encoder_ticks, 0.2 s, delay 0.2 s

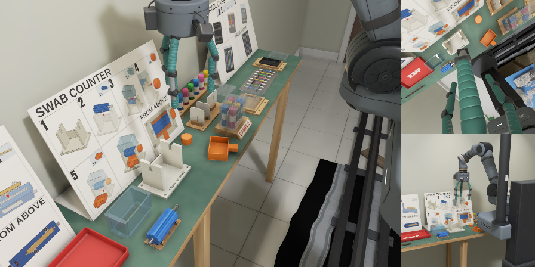R joints 3 -12 21 97 -20 72 -20, 573 48 280, 1 0 -100, 15 -99 0, 100. Torso joints 819. Camera 250 584 636, 37 -70 -61, -89 -46 -1
2082,1910,2283,3153,1817,2873,1822,100,819

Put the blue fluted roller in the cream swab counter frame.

2023,1866,2329,3295,1885,2630,1917,100,819
